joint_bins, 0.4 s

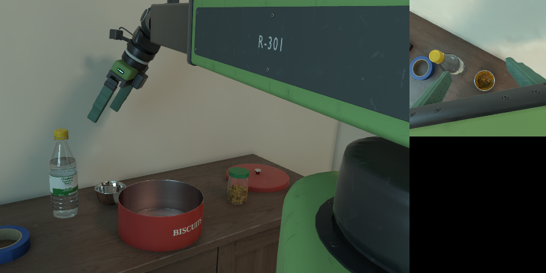R joints 60 256 27 -74 -61, 572 -679 249, 52 -3 -85, -5 -100 0, 110. Torso joints 768. Camera 169 246 487, 15 -95 -29, -98 -17 5

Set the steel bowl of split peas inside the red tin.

128 128 128 128 128 255 96
